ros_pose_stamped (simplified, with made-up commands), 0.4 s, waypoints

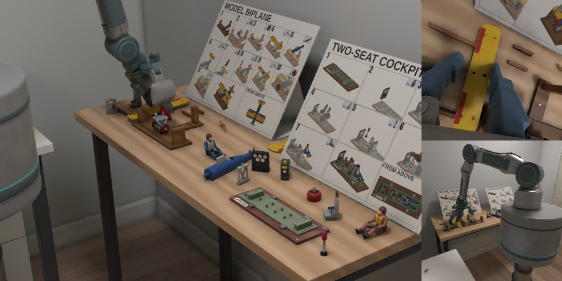R 684 47 21, 53 -7 -85, -13 -99 0, 55. Base. Camera -646 -1339 726, 68 62 -39, 66 -75 -4
pose: {position: {x: 0.6837, y: 0.0474, z: 0.0211}, orientation: {x: 0.959, y: -0.061, z: 0.277, w: 0.018}}
gripper: {position: 0.0547}
base: {forward: 0.0000, left: 0.0000, turn_left: 0.000}

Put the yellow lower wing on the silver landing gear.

pose: {position: {x: 0.6833, y: 0.0476, z: 0.0207}, orientation: {x: 0.960, y: -0.061, z: 0.272, w: 0.017}}
gripper: {position: 0.0397}
